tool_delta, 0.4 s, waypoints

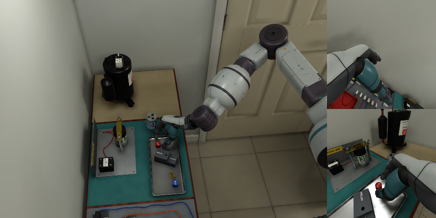R -27 1218 822, -44 84 -31, -57 0 82, 21, tips 21 29 154, 23 87 155, 9 54 93. L -1 835 147, -48 44 76, 79 -17 60, 119, tips 21 13 152, 30 -130 154, 6 -130 154. Base. Camera 1259, -1 77 63, 100 1 0

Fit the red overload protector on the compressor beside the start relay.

R500501517500499500501t500500500i500500500m499500500 L501500500 B500500500
